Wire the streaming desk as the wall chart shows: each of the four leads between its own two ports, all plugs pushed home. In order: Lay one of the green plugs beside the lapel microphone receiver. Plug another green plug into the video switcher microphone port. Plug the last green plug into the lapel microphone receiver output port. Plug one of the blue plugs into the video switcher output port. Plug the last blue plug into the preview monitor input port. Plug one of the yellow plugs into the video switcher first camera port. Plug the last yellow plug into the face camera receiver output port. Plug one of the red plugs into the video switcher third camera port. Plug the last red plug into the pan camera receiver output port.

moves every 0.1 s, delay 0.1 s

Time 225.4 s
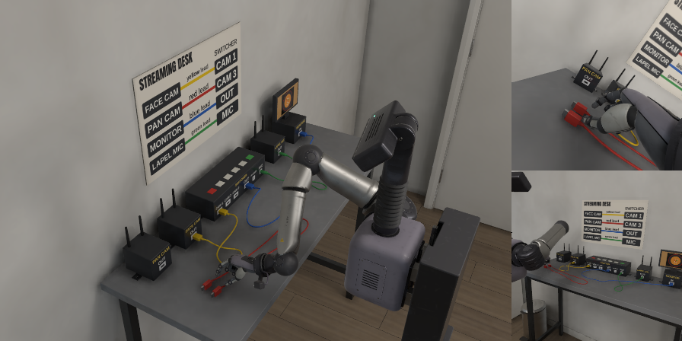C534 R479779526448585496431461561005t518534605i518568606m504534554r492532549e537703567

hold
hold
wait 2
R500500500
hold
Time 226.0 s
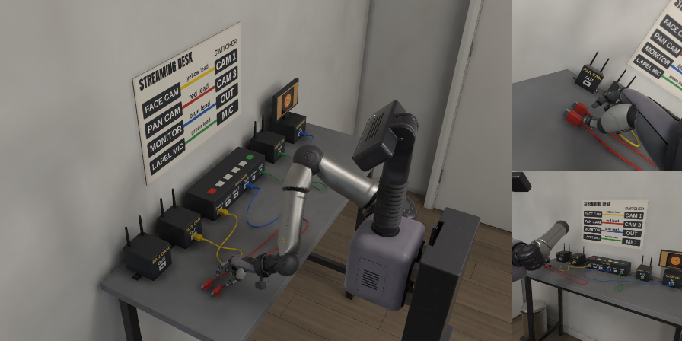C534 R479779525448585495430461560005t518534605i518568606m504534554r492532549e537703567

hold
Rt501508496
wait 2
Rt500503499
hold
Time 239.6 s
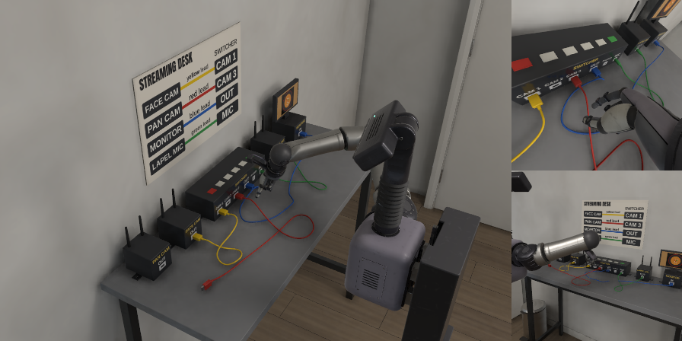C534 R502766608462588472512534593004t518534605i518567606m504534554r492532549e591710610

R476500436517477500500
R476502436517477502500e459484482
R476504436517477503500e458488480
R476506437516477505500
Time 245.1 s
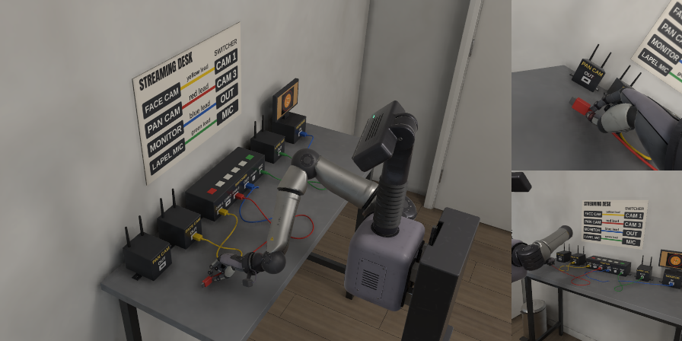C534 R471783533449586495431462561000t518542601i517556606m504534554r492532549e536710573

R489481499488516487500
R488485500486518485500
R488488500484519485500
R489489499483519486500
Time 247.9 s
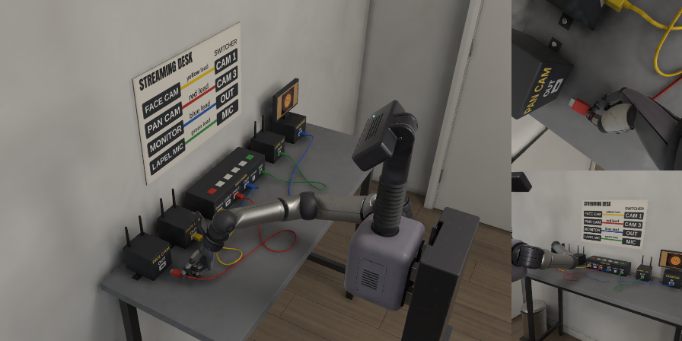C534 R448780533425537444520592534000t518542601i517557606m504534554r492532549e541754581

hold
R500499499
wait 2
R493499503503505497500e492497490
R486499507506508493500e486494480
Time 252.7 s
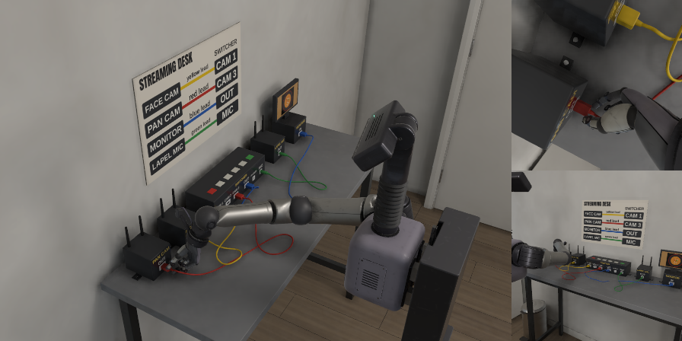C534 R438780538423546455532588536004t518534604i518567605m504534554r492532549e534751571

hold
R508495503
R516490506502499499500e507503514
R523485506507497496500e505497514
R526481502514493492500e500488507
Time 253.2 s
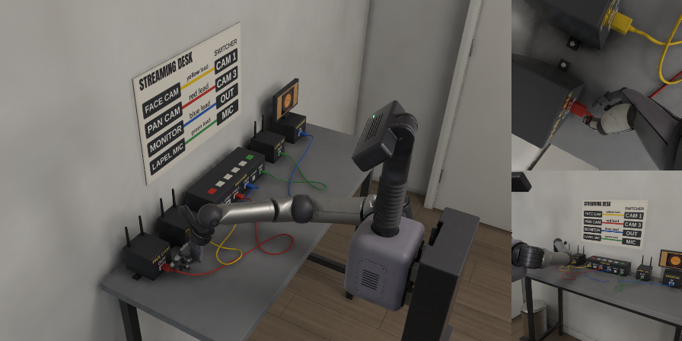C534 R441779540424547455532587537004t518534604i518567605m504534554r492532549e535751573

R527479497521490489500e494478500
R528478494526488486500e490472493
R528478492528487485500e489472488
R527479492527487485500
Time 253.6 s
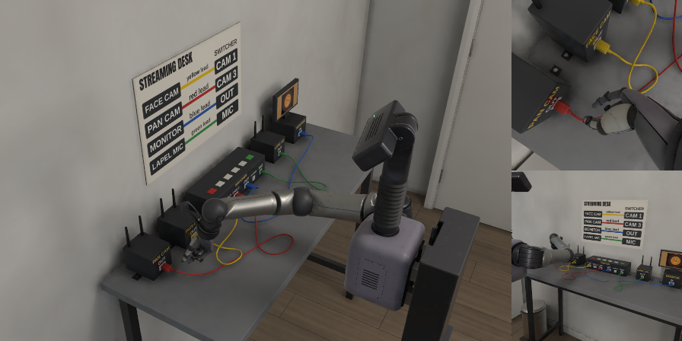C534 R451772539437567461537570561004t517534604i518567605m504534554r492532549e535745575

R519485494519491489500
hold
hold
hold
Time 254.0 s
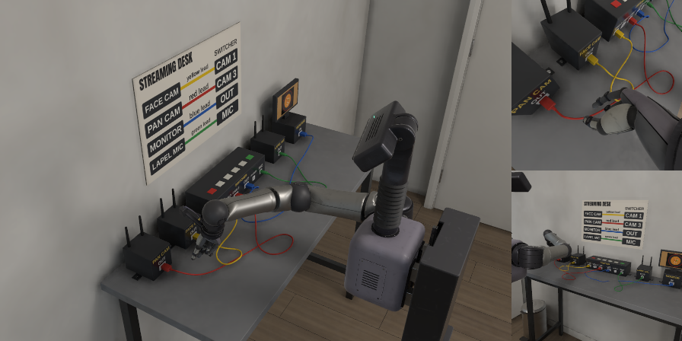C534 R457768538449581471538551577004t517534604i518567605m504534554r492532549e532738571

R501499499
hold
R502498498502500500500t497480503i496512501m501503509r500501505
R509491494507498498500t495459500i495521499
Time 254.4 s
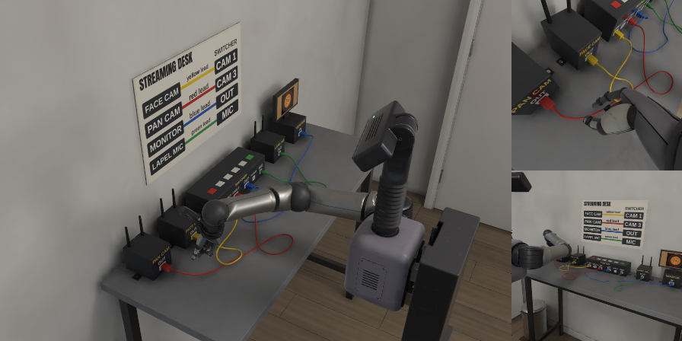C534 R457768538449581471538551577005t517533604i518568605m504534554r492532549e532738571

R517483487514495496500t496461498e496478493
R523477483519494495500t498474496i498510498m500501502r500501503e496465489
R526476482521494494500e496458485
R526476482521494494500e498457482
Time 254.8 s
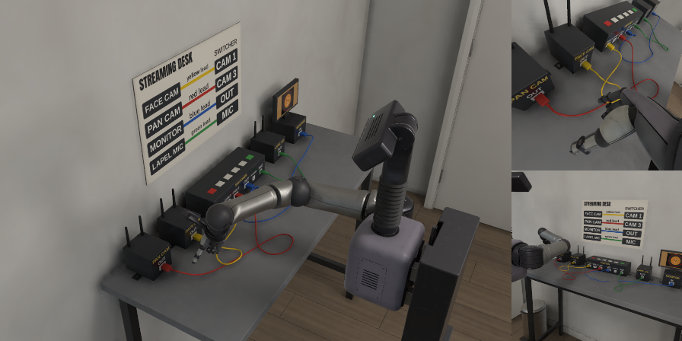C534 R463763534454587483535536587058t513492604i513589604m505536563r492533555e531731569

R526476483521494494500e500456479
R526476482521494494500e502456475
R525477483520494494500e505457473
R517484488514496495500e505469479
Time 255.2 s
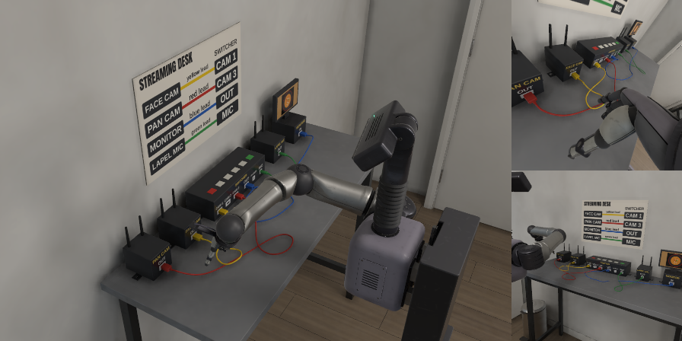C534 R472755529461592503530510595060t513489603i513588604m505536563r492533556e530716562

hold
hold
hold
hold
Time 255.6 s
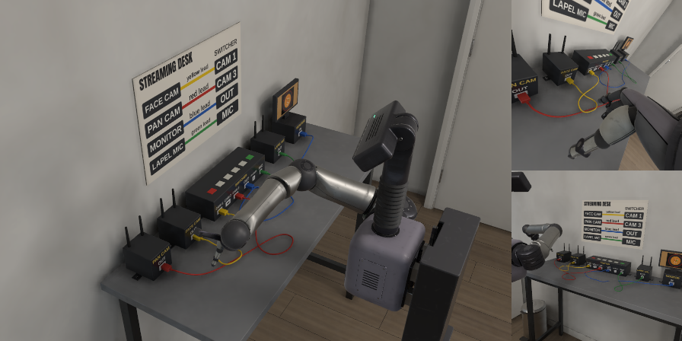C534 R475752527464593510528500596060t513489603i513588604m505536563r492534556e532708557

hold
hold
hold
hold
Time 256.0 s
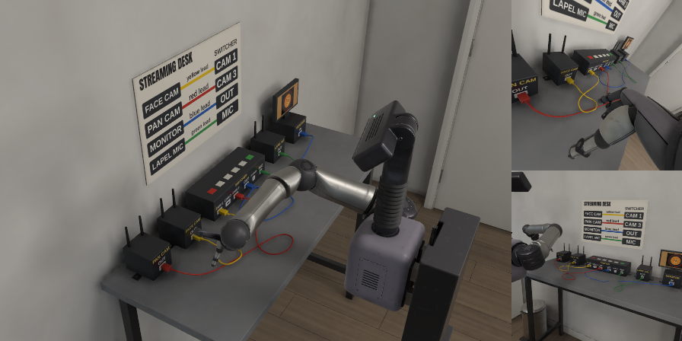C534 R475752527464593510528500596060t513489603i513588604m505536563r492534556e532708557

hold
hold
hold
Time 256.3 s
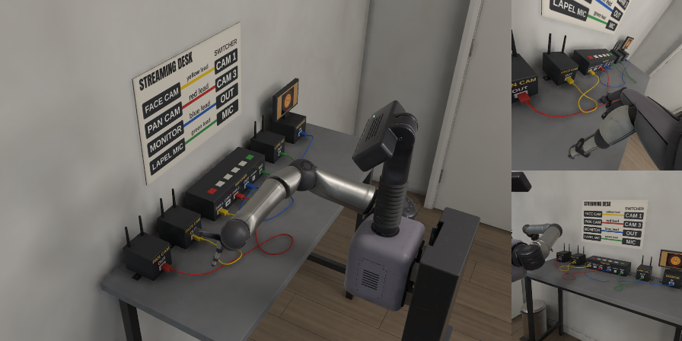C534 R475752527464593510528500596060t513489603i513588604m505536563r492534556e532708557

hold
hold
hold
hold
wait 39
done
